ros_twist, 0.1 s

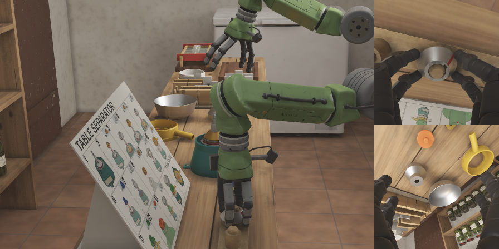R 541 -278 204, 34 -6 -94, 73 65 22, 126, tips 18 -71 146, 18 71 147, -18 71 147, -18 -71 147. L 507 371 33, 0 0 -100, -21 98 0, 46, tips 19 31 146, 18 -31 146, -18 -30 146, -18 32 147. Base. Camera 476 1462 594, 11 -94 -32, -99 -10 -3

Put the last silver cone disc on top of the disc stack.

right_twist: {linear: {x: 0.000, y: 0.000, z: 0.000}, angular: {x: 0.00, y: 0.00, z: 0.00}}
right_gripper: {position: 0.126}
right_thumb: {thumb_x: 0.000, thumb_y: 0.000, thumb_z: 0.000}
right_index: {index_x: 0.000, index_y: 0.000, index_z: 0.000}
right_middle: {middle_x: 0.000, middle_y: 0.000, middle_z: 0.000}
right_ring: {ring_x: 0.000, ring_y: 0.000, ring_z: 0.000}
left_twist: {linear: {x: 0.000, y: 0.000, z: 0.000}, angular: {x: 0.00, y: 0.00, z: 0.00}}
left_gripper: {position: 0.032}
left_thumb: {thumb_x: 0.000, thumb_y: 0.000, thumb_z: 0.000}
left_index: {index_x: 0.000, index_y: 0.000, index_z: 0.000}
left_middle: {middle_x: 0.000, middle_y: 0.000, middle_z: 0.000}
left_ring: {ring_x: 0.000, ring_y: 0.000, ring_z: 0.000}
cmd_vel: {linear: {x: 0.000, y: 0.000}, angular: {z: 0.00}}
